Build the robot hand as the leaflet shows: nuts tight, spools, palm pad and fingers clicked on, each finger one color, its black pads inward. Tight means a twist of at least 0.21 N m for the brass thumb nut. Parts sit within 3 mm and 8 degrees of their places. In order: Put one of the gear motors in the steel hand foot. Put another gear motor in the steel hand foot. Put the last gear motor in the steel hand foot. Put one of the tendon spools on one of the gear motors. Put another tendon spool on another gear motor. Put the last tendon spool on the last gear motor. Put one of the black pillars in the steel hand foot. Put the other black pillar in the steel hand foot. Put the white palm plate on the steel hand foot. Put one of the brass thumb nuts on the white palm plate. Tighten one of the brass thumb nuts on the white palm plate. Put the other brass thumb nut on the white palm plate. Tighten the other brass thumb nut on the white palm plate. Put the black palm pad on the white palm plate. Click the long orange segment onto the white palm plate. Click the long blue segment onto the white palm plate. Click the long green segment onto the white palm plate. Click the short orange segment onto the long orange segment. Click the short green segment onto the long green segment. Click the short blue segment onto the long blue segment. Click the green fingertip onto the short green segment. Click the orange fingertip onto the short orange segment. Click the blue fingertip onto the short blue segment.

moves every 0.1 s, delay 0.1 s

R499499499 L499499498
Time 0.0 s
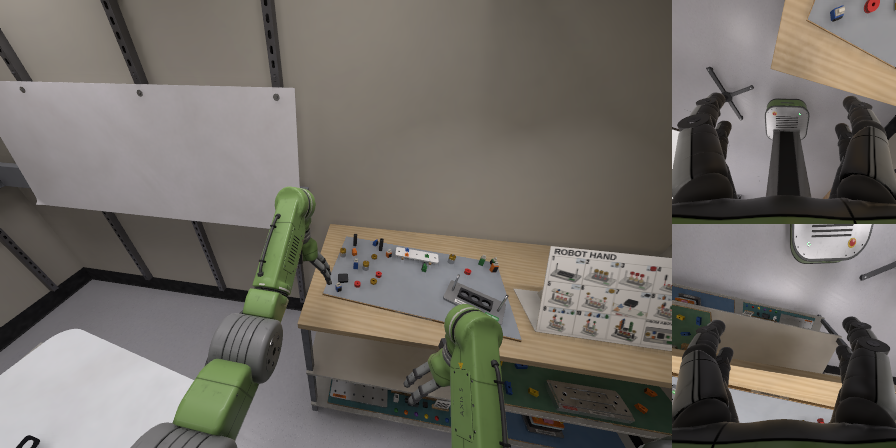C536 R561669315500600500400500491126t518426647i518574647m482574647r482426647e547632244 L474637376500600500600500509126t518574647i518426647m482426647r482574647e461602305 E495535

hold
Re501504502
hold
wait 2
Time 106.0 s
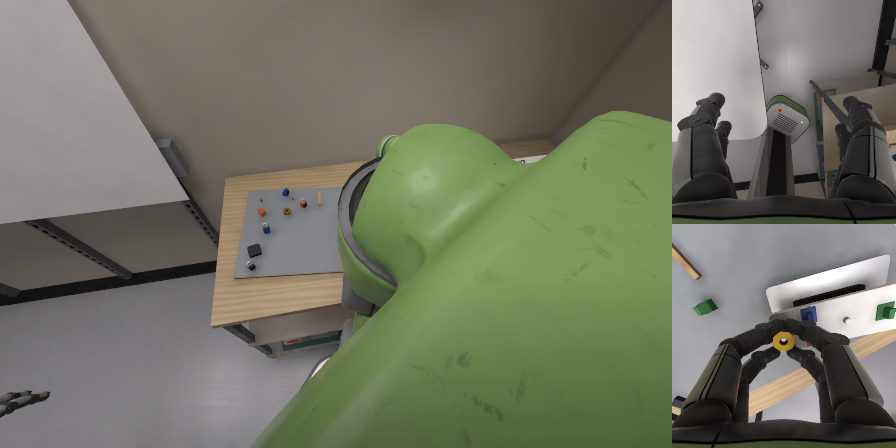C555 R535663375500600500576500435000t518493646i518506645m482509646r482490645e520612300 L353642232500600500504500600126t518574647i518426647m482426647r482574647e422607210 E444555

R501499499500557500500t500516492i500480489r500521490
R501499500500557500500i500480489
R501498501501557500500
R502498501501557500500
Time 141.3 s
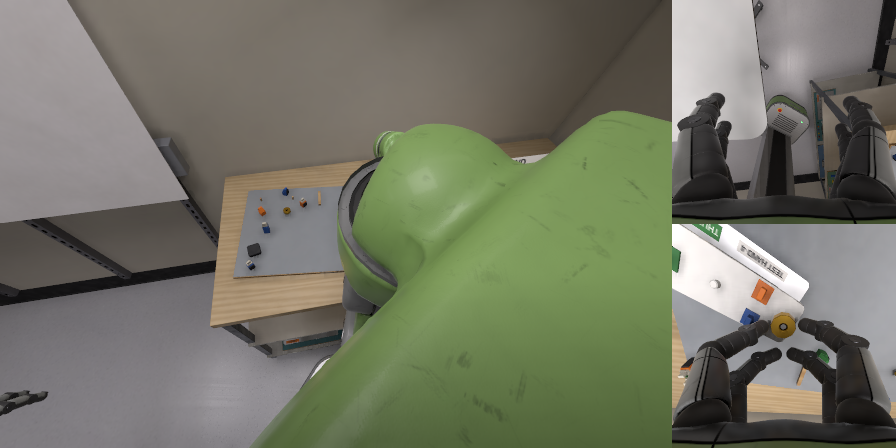C555 R533663379500600499404500471032t518476646i518524646m482513643r482486643e521618306 L353641232500600500504500600126t518574647i518426647m482426647r482574647e422606210 E444555

Rt501500501i500501501m500510503r500491503
R500498499m500506502r500494502
R500495499
R500492498501497500500m500502501r500498501
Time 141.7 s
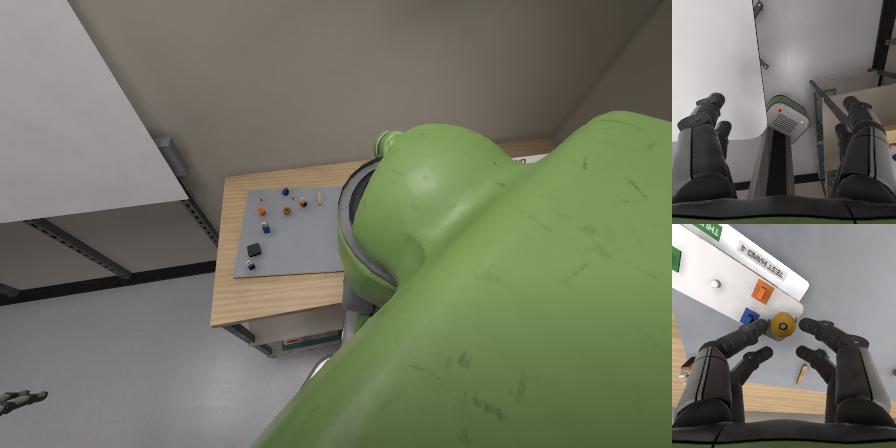C555 R533662379500600500404500471033t519476647i518525647m482523646r482477646e521618306 L353641232500600500504500600126t518574647i518426647m482426647r482574647e422606210 E444555

R498491497500482500500
R496491496500465500500m500501500r500499500
R495494496500457500500
R496498494500456500500
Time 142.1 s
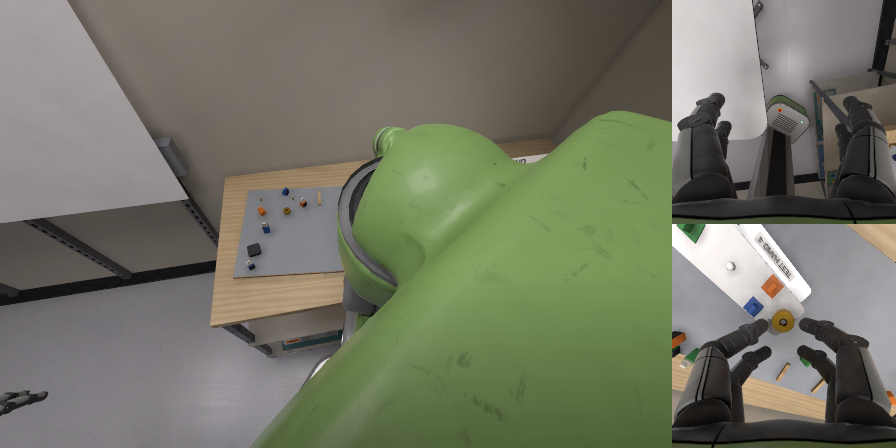C555 R532659378500600500425500434033t519476647i518525647m482524647r482476646e520614304 L353641232500600500504500600126t518574647i518426647m482426647r482574647e422606210 E444555

R496500494500456500500
R497500493500455500500
R498499492500455500500
R500500493500459500500
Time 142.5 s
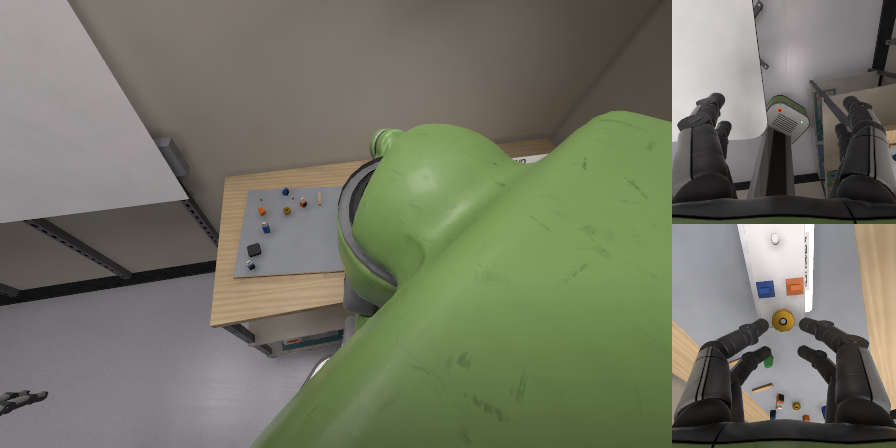C555 R530659376500600500482500402033t519476647i518525647m482524647r482476646e519612301 L353641232500600500504500600126t518574647i518426647m482426647r482574647e422606210 E444555

R500504495500474500500
R500507498
R501505499
hold
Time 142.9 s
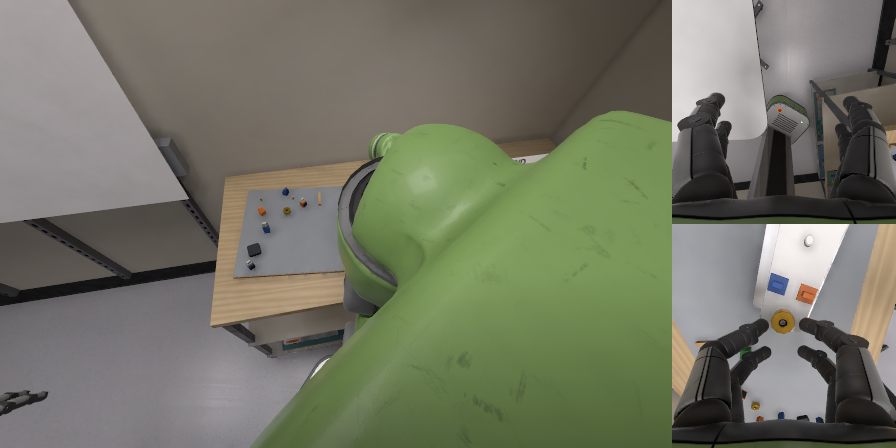C555 R530661375500600500505500400033t519476647i518525647m482524647r482476646e519612300 L353641232500600500504500600126t518574647i518426647m482426647r482574647e422606210 E444555

R501500499
hold
hold
hold
R500502499500499500500t500506500i500494500m500495500r500505500
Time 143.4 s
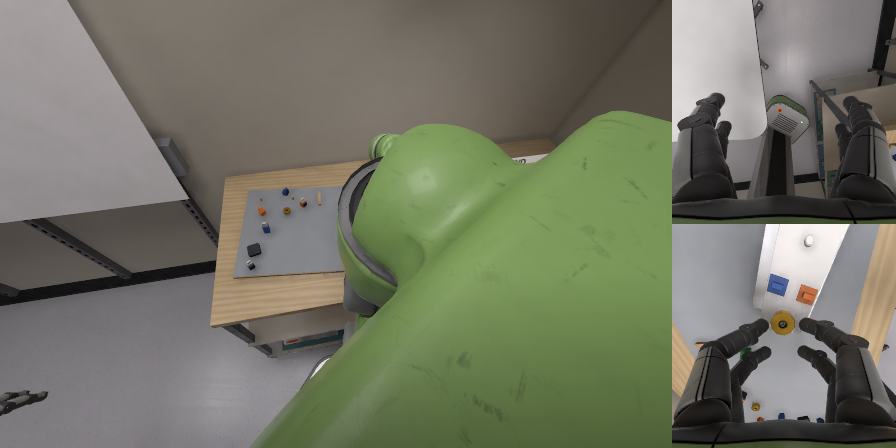C555 R530661375500600500504500400033t519476647i518525647m482524647r482476646e519612299 L353641232500600500504500600126t518574647i518426647m482426647r482574647e422606210 E444555

R500504499t500512500i500488500m500489500r500511500
R501503500t500511500i500488500m500488500r500511500
R501502499t500504498i500495498m500496499r500503499
Rt500514492i500477488m500483491r500517491
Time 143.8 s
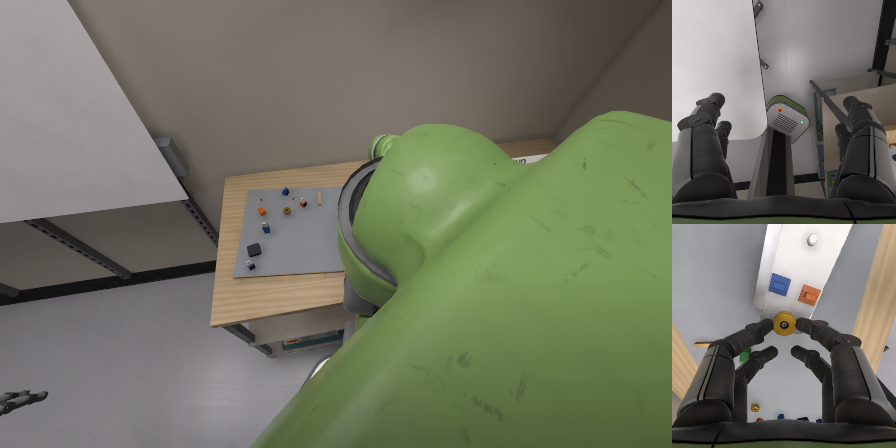C555 R530662375501600500505500400023t518481648i518520648m482514646r482486646e519612300 L354641232500600500504500600126t518574647i518426647m482426647r482574647e422606210 E444555

Rt500526485i500462477m500470480r500530481
R501501499500500501500t500531483i500458473m500468478r500532478
Rt500533482i500456472m500472481r500528481
Rt500533482r500528482
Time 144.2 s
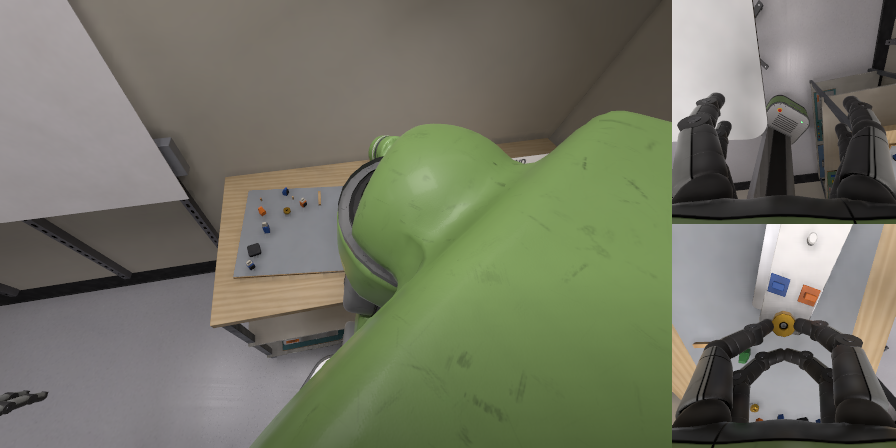C555 R530662375500600500506500400020t518482646i518518646m482505640r482495640e519612299 L354641232500600500504500600126t518574647i518426647m482426647r482574647e422606210 E444555

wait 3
R501500499500504500500
R501500500500509500500
R501500500500512500500
R501500500500511500500
